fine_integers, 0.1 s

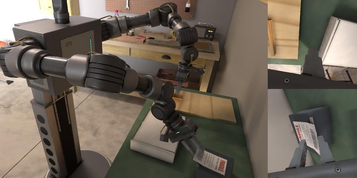R 723 -72 962, 74 -3 -67, -67 3 -74, 25. L 552 235 1012, -8 -15 -99, 8 -99 14, 0. Base. Camera 726 -652 1525, -38 78 -50, 89 45 4
72347,-7196,96154,-16940,17679,-7842,2529,55186,23547,101152,29932,1157,-1231,0,0,0,0

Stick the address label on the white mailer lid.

72735,-7216,95929,-16945,17649,-7876,0,55385,23559,101024,29927,1145,-1277,0,-1,0,1
